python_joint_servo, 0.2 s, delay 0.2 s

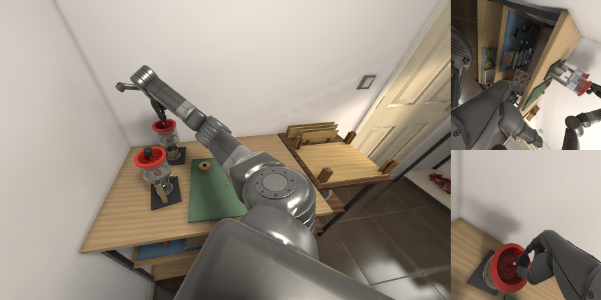R joints 71 41 -31 60 19 -95 47, 598 -524 1133, 0 -1 -100, 56 -83 1, 14, tips 15 26 124, 15 64 126, 6 45 63, -10 43 56, -22 42 50. L joints -18 29 -13 115 100 -59 78, 257 47 950, -4 -91 41, -30 41 86, 96, tips 15 12 123, 21 -106 124, 4 -106 125, -13 -107 122, -28 -104 102. Torso joints 380. Base. Head -63 41. Camera 29 -76 1481, 35 -68 -65, -89 -46 0
right.servo_j([1.238, 0.716, -0.545, 1.048, 0.334, -1.661, 0.819])
right.gripper.move(0.014)
right.move_thumb(0.015, 0.026, 0.124)
right.move_index(0.015, 0.064, 0.126)
right.move_middle(0.006, 0.045, 0.063)
right.move_ring(-0.010, 0.043, 0.056)
right.move_little(-0.022, 0.042, 0.050)
left.servo_j([-0.316, 0.498, -0.234, 2.007, 1.741, -1.032, 1.362])
left.gripper.move(0.096)
left.move_thumb(0.015, 0.012, 0.123)
left.move_index(0.021, -0.106, 0.124)
left.move_middle(0.004, -0.106, 0.125)
left.move_ring(-0.013, -0.107, 0.122)
left.move_little(-0.028, -0.104, 0.102)
torso.move(0.380)
base.move(0.000, 0.000, 0.000)
head.move(-1.097, 0.707)

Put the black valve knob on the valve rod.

right.servo_j([1.235, 0.719, -0.543, 1.062, 0.335, -1.673, 0.822])
right.gripper.move(0.000)
right.move_thumb(0.016, 0.038, 0.121)
right.move_index(0.017, 0.054, 0.123)
right.move_ring(-0.010, 0.044, 0.056)
